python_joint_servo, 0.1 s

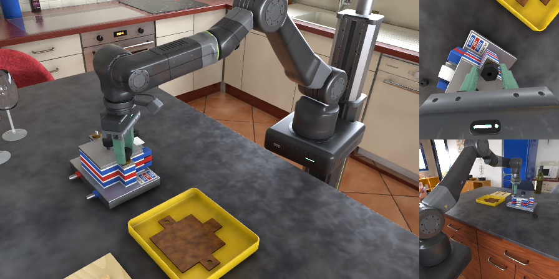R joints 10 57 39 0 84 -129, 726 -188 120, 0 0 -100, 88 48 0, 42. Torso joints 529. Base. Camera 1164 431 628, -66 -54 -53, -65 76 4
arm.servo_j([0.181, 1.001, 0.677, 0.000, 1.466, -2.254])
arm.gripper.move(0.042)
torso.move(0.529)
base.move(0.000, 0.000, 0.000)

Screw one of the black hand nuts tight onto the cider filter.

arm.servo_j([0.181, 1.001, 0.676, 0.000, 1.467, -2.306])
arm.gripper.move(0.002)
